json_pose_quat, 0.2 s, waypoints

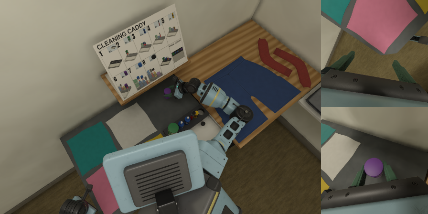R 451 -556 114, 68 21 -70, 29 -96 -1, 45. L 435 201 184, 0 0 -100, -100 0 0, 110. Base. Camera 188 -29 1210, 21 -35 -92, -86 -52 0
{"right": {"position": [0.451, -0.556, 0.114], "rotation": [0.060, -0.912, -0.136, -0.381], "gripper": 0.045}, "left": {"position": [0.435, 0.201, 0.184], "rotation": [0.000, -0.707, 0.707, -0.001], "gripper": 0.110}, "base": [0.000, 0.000, 0.000]}

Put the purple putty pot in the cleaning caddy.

{"right": {"position": [0.412, -0.575, 0.117], "rotation": [0.083, -0.902, -0.202, -0.373], "gripper": 0.041}}
